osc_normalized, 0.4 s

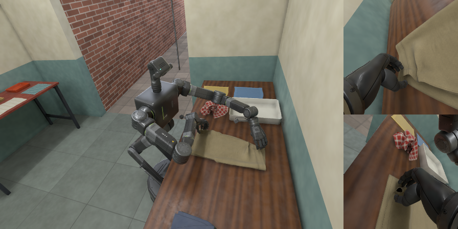R 257 139 37, 9 2 -100, 1 100 2, 36, tips 14 22 124, 21 72 125, 4 72 126, -12 73 122, -28 75 109. L 658 146 42, 19 8 -98, -54 84 -3, 36, tips 14 -21 125, 21 -72 126, 4 -73 126, -12 -73 122, -28 -75 109. Base. Camera 761 -824 986, -50 64 -58, 83 54 -13

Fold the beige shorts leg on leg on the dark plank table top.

[-0.001, 0.000, -0.030, -0.002, 0.003, 0.001, 0.25, 0.000, 0.000, 0.000, 0.000, 0.000, 0.000, 0.000, 0.000, 0.000, 0.000, 0.000, 0.000, 0.000, 0.000, 0.000, 0.002, 0.000, -0.029, -0.015, -0.006, 0.000, 0.25, 0.000, 0.000, 0.000, 0.000, 0.000, 0.000, 0.000, 0.000, 0.000, 0.000, 0.000, 0.000, 0.000, 0.000, 0.000, 0.000, 0.000, 0.000]
